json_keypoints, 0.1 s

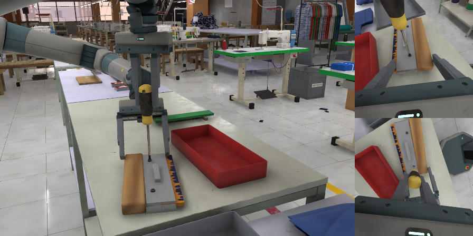R 558 -231 190, 0 0 -100, -85 53 0, 31. L 551 -202 36, -15 -75 -64, -98 20 -1, 111. Base. Camera 384 -969 389, 31 90 -31, 94 -33 -2
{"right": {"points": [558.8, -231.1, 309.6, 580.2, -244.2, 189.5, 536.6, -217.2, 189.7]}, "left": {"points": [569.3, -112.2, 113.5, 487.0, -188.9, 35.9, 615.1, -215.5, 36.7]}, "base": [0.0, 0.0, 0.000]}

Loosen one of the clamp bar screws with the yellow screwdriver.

{"right": {"points": [555.5, -231.4, 306.5, 565.7, -230.2, 186.5, 545.9, -232.5, 186.5]}, "left": {"points": [569.6, -112.3, 113.1, 489.2, -189.5, 35.6, 613.3, -215.2, 36.3]}}
